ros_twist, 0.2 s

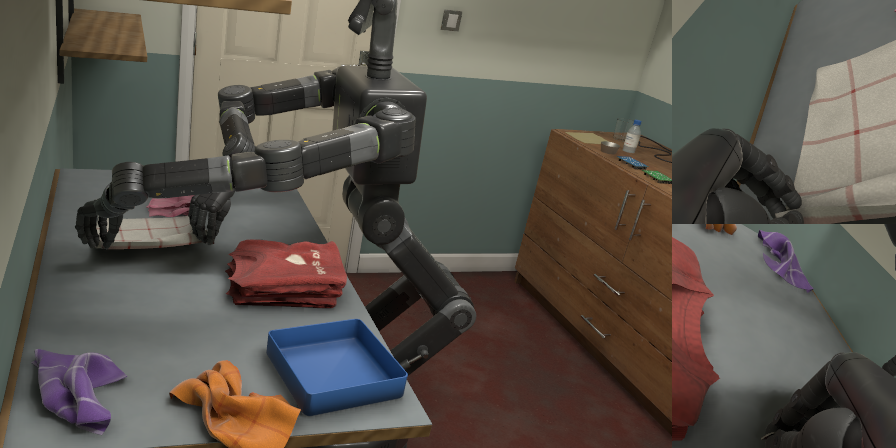R 435 232 54, 11 14 -98, 61 77 18, 0, tips 15 42 126, 20 52 126, 4 50 126, -13 50 123, -28 49 109. L 670 259 52, 5 -8 -100, -55 83 -9, 0, tips 17 -41 123, 22 -56 125, 4 -56 125, -12 -51 121, -28 -53 109. Base. Camera 586 1742 784, -26 -88 -40, -96 23 13

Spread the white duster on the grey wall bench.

right_twist: {linear: {x: -0.005, y: 0.021, z: -0.026}, angular: {x: 0.00, y: 0.00, z: 0.00}}
right_gripper: {position: 0.001}
right_thumb: {thumb_x: 0.000, thumb_y: 0.000, thumb_z: 0.000}
right_index: {index_x: 0.000, index_y: 0.000, index_z: 0.000}
right_middle: {middle_x: 0.000, middle_y: 0.000, middle_z: 0.000}
right_ring: {ring_x: 0.000, ring_y: 0.000, ring_z: 0.000}
right_little: {little_x: 0.000, little_y: 0.000, little_z: 0.000}
left_twist: {linear: {x: 0.002, y: 0.023, z: -0.024}, angular: {x: 0.07, y: 0.04, z: -0.05}}
left_gripper: {position: 0.000}
left_thumb: {thumb_x: 0.000, thumb_y: 0.000, thumb_z: 0.000}
left_index: {index_x: 0.000, index_y: 0.000, index_z: 0.000}
left_middle: {middle_x: 0.000, middle_y: 0.000, middle_z: 0.000}
left_ring: {ring_x: 0.000, ring_y: 0.000, ring_z: 0.000}
left_little: {little_x: 0.000, little_y: 0.000, little_z: 0.000}
cmd_vel: {linear: {x: 0.000, y: 0.000}, angular: {z: 0.00}}
